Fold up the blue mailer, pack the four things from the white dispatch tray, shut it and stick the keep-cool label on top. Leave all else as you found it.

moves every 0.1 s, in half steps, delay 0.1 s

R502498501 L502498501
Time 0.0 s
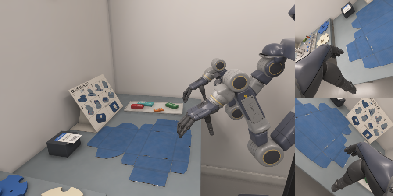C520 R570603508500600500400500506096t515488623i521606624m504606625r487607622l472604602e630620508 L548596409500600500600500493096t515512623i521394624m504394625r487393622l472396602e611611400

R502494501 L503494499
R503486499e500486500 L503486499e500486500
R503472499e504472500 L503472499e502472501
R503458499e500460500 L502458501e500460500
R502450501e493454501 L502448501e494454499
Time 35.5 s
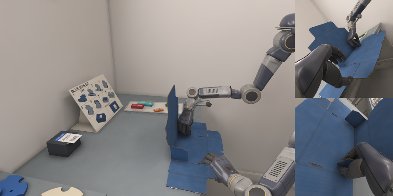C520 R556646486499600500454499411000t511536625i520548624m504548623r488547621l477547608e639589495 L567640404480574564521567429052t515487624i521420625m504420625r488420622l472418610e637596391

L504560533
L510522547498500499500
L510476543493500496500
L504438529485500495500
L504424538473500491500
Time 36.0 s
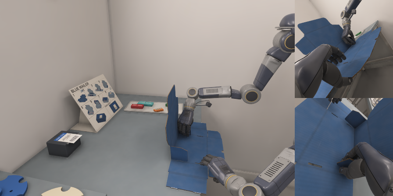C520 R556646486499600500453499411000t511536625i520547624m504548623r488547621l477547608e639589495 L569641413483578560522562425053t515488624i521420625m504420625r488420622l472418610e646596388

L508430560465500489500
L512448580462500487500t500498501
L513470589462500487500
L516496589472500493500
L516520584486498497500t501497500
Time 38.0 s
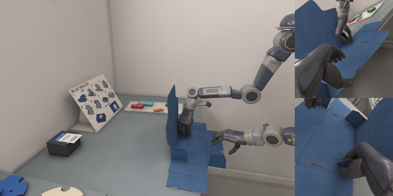C520 R556646486499600500454499411000t511536625i520548624m504548623r488547621l477547608e639589495 L593641449466587536565549442064t515493624i521413625m504413625r488413622l473414610e677584363

L518556563537504534500l499497499
L487534552522502522500
L457510537t500495500i500503500m500503500r500503500l499499499
L463468520502500501500t500494500i500505500m500505500r500505500l499500499
L487430504m500505500l499500499
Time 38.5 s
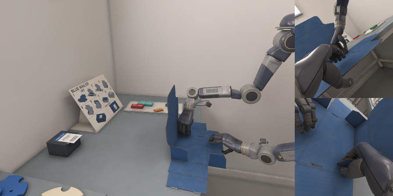C520 R556646486499600500454499411000t511536625i520548624m504548623r488547621l477547608e639589495 L590646462454573550554568451059t515490624i521416625m504415625r488415622l473416611e669590371

L481416502t500497500i500501500m500501500r500505500l499501499
L457420510t500486500i500504500m500501500l499501498
L436434517t501474497i500510499m500504499r500503500
L428452518t501467494i500514498m500506498l500500499
L476484508t501478496i500506499m500502499r500498500l500497499
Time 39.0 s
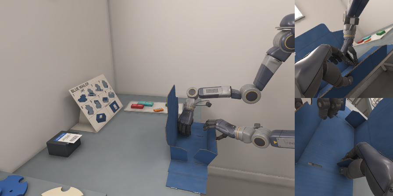C520 R556646486499600500453499412000t511536625i520548624m504548623r488547621l477547608e639589495 L579627465454573550555568451039t517478624i521427625m504421624r488420622l472419609e666591370

L533514492t499498500i500497501m500500501r500499500l500499500
L551522461500496500500t498525503i500482502m500489502r500491500l500494500
L541514431502490501500t498536503i500475501m500481501r500483500l500484496
L530504410504488502500t499542497i500476500m500476500r500477500l500481493
L522500402504486502500t500528497i500484499m500481500r500484499l500488495
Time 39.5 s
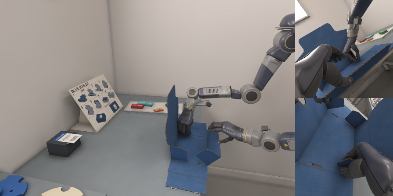C520 R556646486499600499453499411000t511536625i520548624m504548623r488547621l477547608e639589495 L589629451450572549557570456082t515501625i521404626m504404626r487403622l472403606e678584363

L519498400501486503500t500512498i500492499r500491499l500493496
L521498401501486503500i500495498r500496500l499495497
L518502402502486501500t500497501i500497499r500497500
L512508405504484502500m500500499
L498530419503486504500
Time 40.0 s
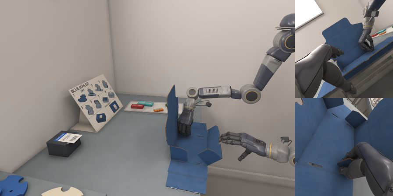C520 R556646486499600500453499412000t511536625i520548624m504548623r488547621l477547608e639589495 L593629423442569543560572466096t515512623i521396625m504393626r487393622l473399604e689571353

L484550434501486507500
L484538461
L491516487
hold
hold
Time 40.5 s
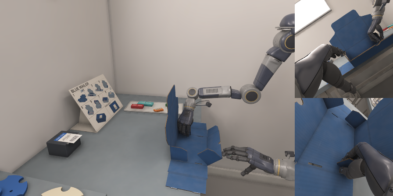C520 R556646486499600500453499412000t511536625i520548624m504548623r488547621l477547608e639589495 L591636413437567540560574470096t515512623i521394624m504394625r487393622l473399604e688573354

hold
hold
L496502503
L496502504
L496502504
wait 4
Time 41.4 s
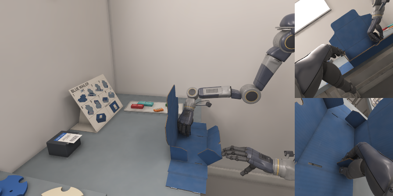C520 R556646486499600500453499412000t511536625i520548624m504548623r488547621l477547608e639589495 L591636414437567540560574470096t515512623i521394624m504394625r487393622l472398604e688573354

L482536478500494504500
L466572452503488508500
L461584445503486508500
L464578451501488507500
L479548471500492504500
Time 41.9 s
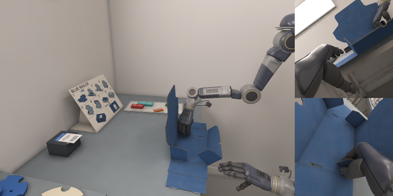C520 R556646486499600500453499412000t511536625i520548624m504548623r488547621l477547608e639589495 L583652403430562535557579477096t515512623i521394624m504393625r487393622l472398604e678583360

L491516491
hold
hold
hold
hold
hold
